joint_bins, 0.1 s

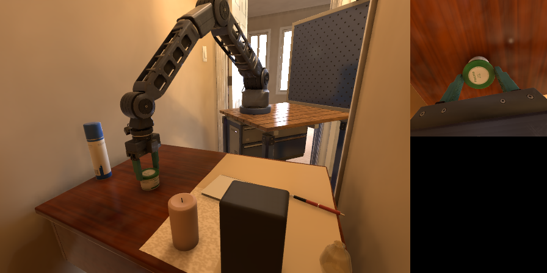R joints -35 55 -3 80 3 46 75, 860 384 58, 0 0 -100, -71 -71 0, 71. Camera 855 1004 361, -30 -90 -31, -94 33 -5

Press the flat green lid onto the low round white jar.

128 128 128 128 128 128 128 141
